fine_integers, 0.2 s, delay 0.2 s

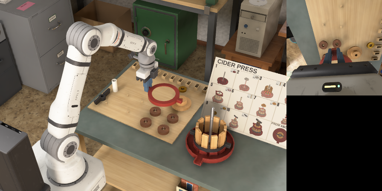R 560 -79 165, 0 1 -100, 100 -3 0, 16. Base. Camera -603 -826 1303, 63 42 -65, 52 -85 -5
55977,-7930,16549,-22538,-21795,-155,1559,0,0,0

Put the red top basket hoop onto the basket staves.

56233,-17235,21306,-22365,-22137,-35,0,3,-8,3
